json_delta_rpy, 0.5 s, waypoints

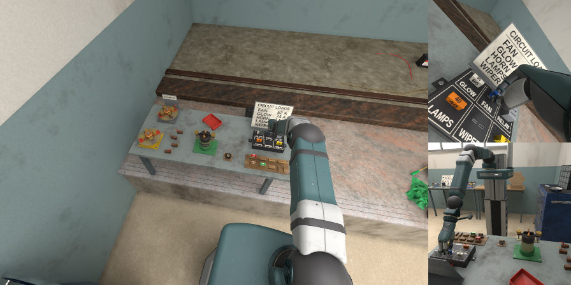R 776 78 66, 8 -5 -100, 98 17 7, 1, tips 14 39 123, 18 55 124, 4 55 125. Base. Camera 8 194 974, 54 17 -82, 29 -96 0

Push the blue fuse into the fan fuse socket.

{"arm": {"position": {"x": -0.4, "y": -0.1, "z": -24.2}, "rotation": {"roll": 0.0, "pitch": 0.1, "yaw": 0.0}, "grip": 0.00, "thumb": {"thumb_x": 5.5, "thumb_y": 33.2, "thumb_z": -18.4}, "index": {"index_x": 1.1, "index_y": -21.7, "index_z": -10.7}, "middle": {"middle_x": 0.2, "middle_y": -12.2, "middle_z": -5.9}}}
